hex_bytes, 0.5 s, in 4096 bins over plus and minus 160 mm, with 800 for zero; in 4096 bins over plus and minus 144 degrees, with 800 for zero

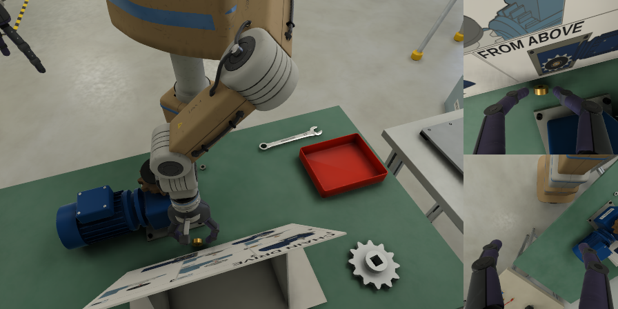R -527 378 630, 0 100 0, 84 0 -55, 126, tips 0 -74 146, 0 74 147. L -126 691 300, 1 99 -14, -100 0 -6, 39, tips 0 28 146, 0 -28 147. Base. Camera 718, -4 77 63, 100 6 0

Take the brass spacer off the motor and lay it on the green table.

8008008008008008000008008008008008008007F3806849800800800CCD8007A0800800878802800800800
